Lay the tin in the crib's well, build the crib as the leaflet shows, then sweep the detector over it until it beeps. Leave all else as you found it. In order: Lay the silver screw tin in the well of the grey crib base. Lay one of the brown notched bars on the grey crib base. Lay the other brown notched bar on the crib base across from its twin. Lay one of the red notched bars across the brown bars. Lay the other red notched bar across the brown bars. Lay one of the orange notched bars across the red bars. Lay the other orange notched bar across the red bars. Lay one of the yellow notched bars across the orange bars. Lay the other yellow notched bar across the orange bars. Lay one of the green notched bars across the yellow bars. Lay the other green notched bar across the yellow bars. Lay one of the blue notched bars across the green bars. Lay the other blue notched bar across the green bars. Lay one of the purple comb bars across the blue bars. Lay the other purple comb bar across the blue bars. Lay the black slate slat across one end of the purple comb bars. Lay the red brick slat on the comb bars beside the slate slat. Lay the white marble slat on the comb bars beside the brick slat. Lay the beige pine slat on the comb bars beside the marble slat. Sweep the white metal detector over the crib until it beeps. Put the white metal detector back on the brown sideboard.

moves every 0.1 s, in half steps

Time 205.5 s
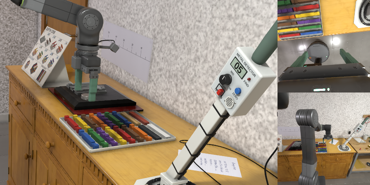C516 R468588537500600500549500413110e383495533

R497498500
B504504500
B512513500
B523525500
B531533501
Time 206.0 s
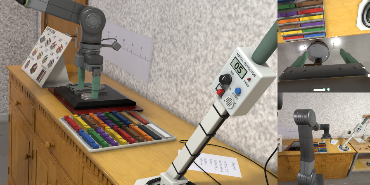C516 R470588547500600500549500413110e384495540

R502502507 B533536501
B529532500
B521523500
B511511500
hold
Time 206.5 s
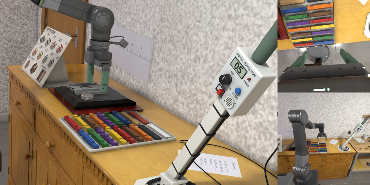C516 R475588564500600500549500413110e389495559

R498498493
hold
hold
R489500517500498500468
R479498534500492500500
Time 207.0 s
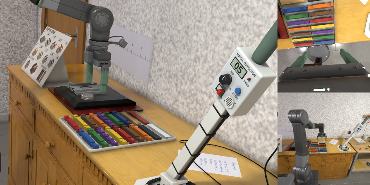C516 R473588566500600500550500414108e388494559

R465498562500476500500
R456500584500460500500
R452502599500452500500
R455504604500448500500
R461506606500446500500
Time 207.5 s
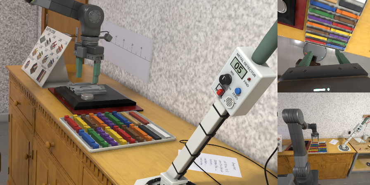C516 R462589590500600499580499440078e382493563

R466506607502446501500
R470508608502446501500
R473510611503446500500
R478512611503446500500
R483512611502446501500
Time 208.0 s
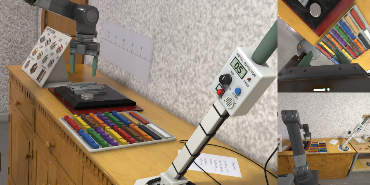C516 R455592620500600500599500487078e384495572

R488516611502446501500
R492520612500446500500
R496524610500446500500
R501528607503446500500
R505536602503450500500
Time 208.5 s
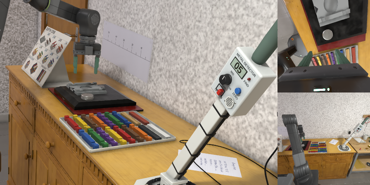C516 R454599651500600499593500538078e391502591

R508542592502460501500
R507540563502476501500
R505534529
R502518507
R500504500
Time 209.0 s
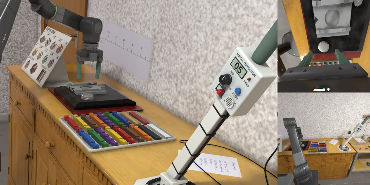C516 R455607663500600499586501551078e396510603

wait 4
R499498494
hold
hold
R500498497
hold
hold
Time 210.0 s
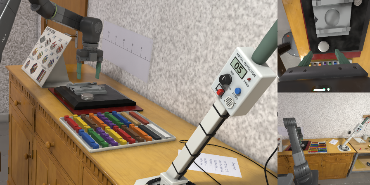C516 R455607662500600500586501551078e396509602

R499504494
R500512490
R501526488
R503540490
R503554492501500498500
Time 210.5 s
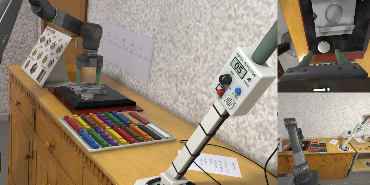C516 R456614660500600500586500551078e398511603

R501562496
R498558496
R498548496
R500532497
R500518497500500500473
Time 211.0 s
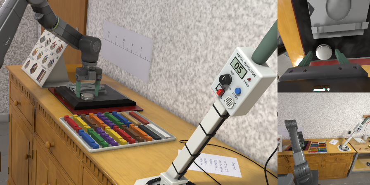C516 R456628660500600500586500551078e401515608

R498506499
hold
hold
hold
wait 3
R500482497500500500490
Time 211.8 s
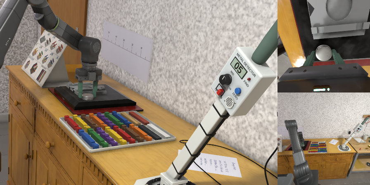C516 R456628660500600500586500551057e401515609

R499464504
R494446528
R488440559
R483454588
R481478604
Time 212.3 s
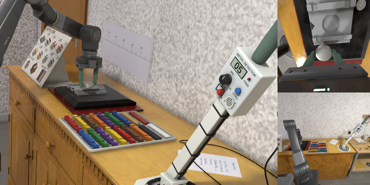C516 R454616672500600500586500551057e398516611

R481504607
R482522592
R488530559
R495528526
R497516508
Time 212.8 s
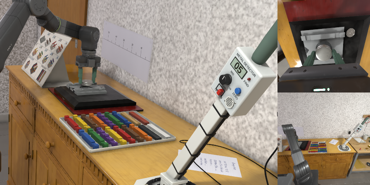C516 R451621693500600499586500551057e399527625

hold
R500500497
hold
hold
hold
